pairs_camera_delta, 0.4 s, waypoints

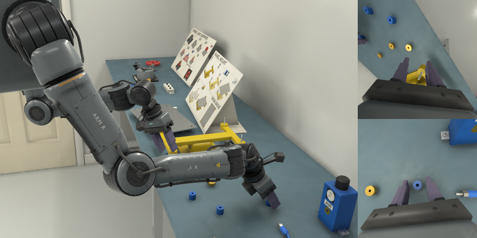R 280 247 1159, 49 69 54, 40 38 -84, 44. L -38 97 1274, 36 87 33, -77 8 63, 44. Base. Camera 708, 2 -92 -40

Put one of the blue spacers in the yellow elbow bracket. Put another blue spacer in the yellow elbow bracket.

R: position x=+0 y=+0 z=+0 | L: position x=+38 y=+36 z=-55 rotation rx=+10.9 ry=+25.9 rz=+6.4 | base forward=+0 left=+0 turn_left=+0.0
